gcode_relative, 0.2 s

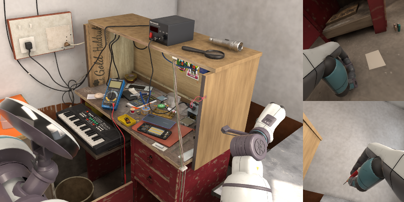R 980 -313 1024, 82 22 -52, 56 -14 82, 0, tips 21 43 153, 24 70 155, 9 56 79. L 590 73 15, 5 -9 -100, -89 -46 0, 0, tips 24 -50 132, 28 -66 135, 9 -55 84. Base. Camera 19 -733 1592, 58 66 -47, 76 -65 3

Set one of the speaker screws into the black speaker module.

T2 G91 G1 X-9.0 Y1.6 Z14.9
